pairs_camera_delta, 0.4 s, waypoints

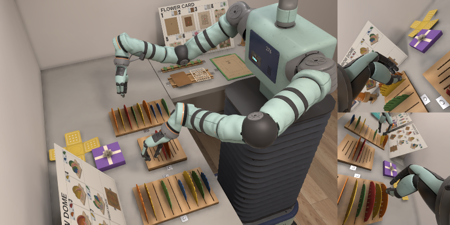R -187 -81 1309, 4 75 66, -23 65 -72, 5, tips 12 26 104, 13 52 105, 5 37 62. L -58 153 1106, -7 79 61, 94 -15 30, 13, tips 13 -27 105, 18 -52 105, 4 -52 105. Base. Camera 972, -4 -75 -66

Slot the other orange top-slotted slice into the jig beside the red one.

R: position x=+0 y=+0 z=+0 grip=+1 thumb thumb_x=+0 thumb_y=+0 thumb_z=+0 index index_x=-1 index_y=+0 index_z=+0 middle middle_x=+0 middle_y=+0 middle_z=+0 | L: position x=-36 y=+83 z=-77 rotation rx=+2.1 ry=+1.9 rz=-2.1 grip=+1 thumb thumb_x=+0 thumb_y=+0 thumb_z=+0 index index_x=+0 index_y=+0 index_z=+0 middle middle_x=+0 middle_y=+0 middle_z=+0 | base forward=+0 left=+0 turn_left=+0.0
